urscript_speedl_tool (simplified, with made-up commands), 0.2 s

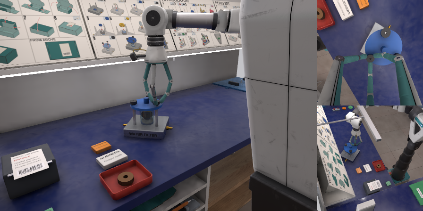R -12 264 768, 0 100 0, 20 0 98, 21, tips 0 -17 199, 16 8 199, -13 8 199. Base. Camera 408, -1 35 94, 100 2 0

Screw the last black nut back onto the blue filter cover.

speedl(in_tool([-0.001, -0.004, 0.001, 0.00, 0.00, 2.25]), a=5)
rq_move(246)
set_thumb([0.000, -0.003, 0.005])
set_index([-0.010, 0.003, -0.003])
set_middle([0.000, 0.000, 0.000])
set_base([0.000, 0.000, 0.00])
